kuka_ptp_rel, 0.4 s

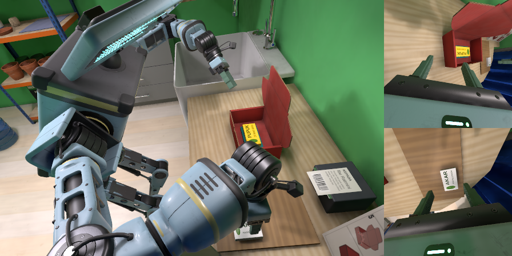R joints 148 67 -113 104 100 -88 32, 492 -396 909, 0 0 -100, 6 -100 0, 72. L joints 127 57 -91 121 83 -46 58, 535 133 938, 43 -57 -70, -29 -82 49, 70. Torso joints 330. Base. Camera 415 -632 1460, -7 72 -69, 99 -3 -14

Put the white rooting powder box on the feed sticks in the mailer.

R: PTP_REL {A1 0.01, A2 0.75, A3 0.12, A4 -0.22, A5 -0.15, A6 -0.34, A7 1.76}
R: GRIP(75.1)
L: PTP_REL {A1 0.02, A2 -0.02, A3 0.00, A4 0.04, A5 -0.05, A6 -0.03, A7 0.08}
